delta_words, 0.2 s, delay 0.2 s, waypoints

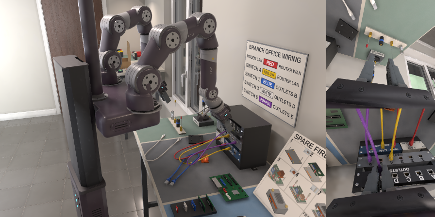R 287 547 1096, 47 86 19, -37 0 93, 12. L 7 527 1440, 44 86 25, -49 -1 87, 32. Base. Camera 735, -1 38 93, 100 2 0

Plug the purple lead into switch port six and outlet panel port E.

R up 2 away 1 tipnear 1 cw 4 tipleft 4 close 11 L right 0 B500500500
